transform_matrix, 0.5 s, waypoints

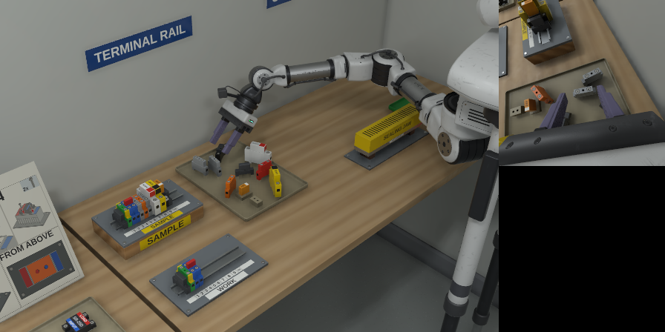R 849 230 952, 17 63 -76, 97 -26 0, 55. Base. Camera -218 1382 1975, 52 -63 -57, -77 -64 0
matrix: 0.200 0.966 0.166 0.849 0.732 -0.260 0.630 0.230 0.651 -0.004 -0.759 0.952; gripper: 0.055
base: 0.000 0.000 0.000

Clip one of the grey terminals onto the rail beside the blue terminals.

matrix: 0.199 0.965 0.169 0.853 0.733 -0.261 0.628 0.241 0.650 -0.002 -0.760 0.908
